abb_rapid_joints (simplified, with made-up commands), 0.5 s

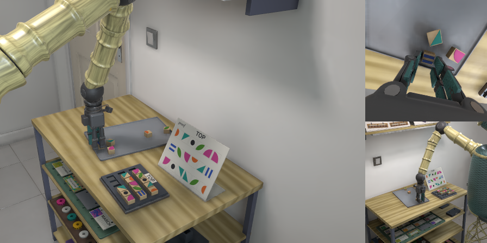R joints 119 20 22 113 -76 -30 -76, 645 -178 36, 0 0 -100, -60 -80 0, 34. Torso joints 702. Base. Camera -412 -933 825, 83 30 -47, 36 -93 4
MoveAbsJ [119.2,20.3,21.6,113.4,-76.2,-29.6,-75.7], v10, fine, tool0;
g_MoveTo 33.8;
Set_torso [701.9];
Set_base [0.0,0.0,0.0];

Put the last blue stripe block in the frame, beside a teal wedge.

MoveAbsJ [120.0,20.5,21.8,113.9,-75.7,-30.1,-76.1], v10, fine, tool0;
g_MoveTo 15.0;
